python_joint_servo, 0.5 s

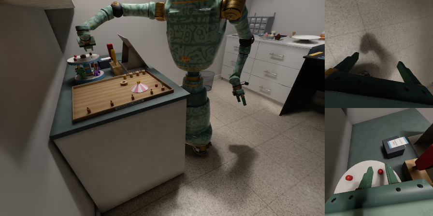R joints 114 59 -137 61 -145 111 86, 425 -691 1011, -38 -65 -66, -86 51 0, 34. L joints -47 15 -13 67 -53 -38 31, -123 392 543, 8 46 -89, 84 45 31, 110. Torso joints 338. Base. Camera 1104 468 1233, -67 -49 -55, -56 83 -6
right.servo_j([1.991, 1.029, -2.397, 1.069, -2.526, 1.944, 1.506])
right.gripper.move(0.034)
left.servo_j([-0.819, 0.258, -0.221, 1.165, -0.927, -0.667, 0.534])
left.gripper.move(0.110)
torso.move(0.338)
base.move(0.000, 0.000, 0.000)

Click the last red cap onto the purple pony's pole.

right.servo_j([2.164, 1.075, -2.433, 1.507, -2.614, 2.141, 1.627])
left.servo_j([-0.819, 0.257, -0.221, 1.165, -0.925, -0.668, 0.532])
base.move(0.000, 0.000, -0.001)
